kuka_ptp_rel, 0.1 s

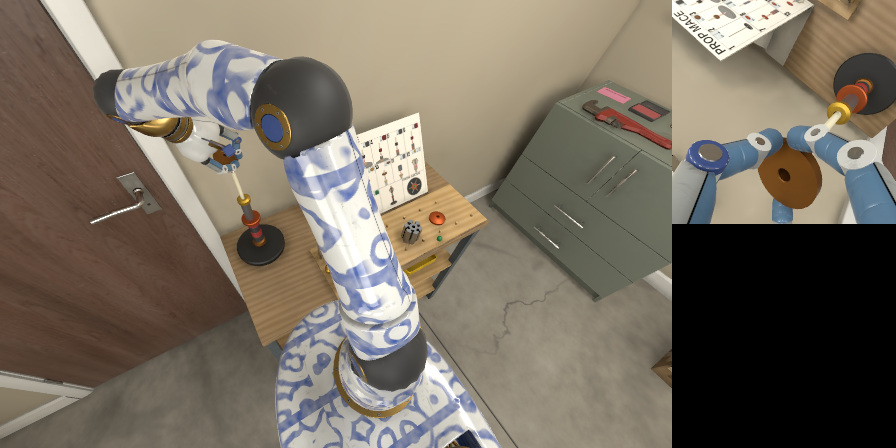R joints -1 27 31 86 -47 78 -47, 568 76 410, 24 -48 -85, 4 88 -48, 39, tips 0 -10 147, 11 5 148, -53 29 147. Torso joints 593. Base. Head -29 54. Camera 5 116 867, 51 -28 -81, -48 -88 0

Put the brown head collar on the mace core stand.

PTP_REL {A1 -0.61, A2 1.34, A3 0.14, A4 -1.34, A5 -0.89, A6 -0.59, A7 -1.33}
GRIP(23.7)
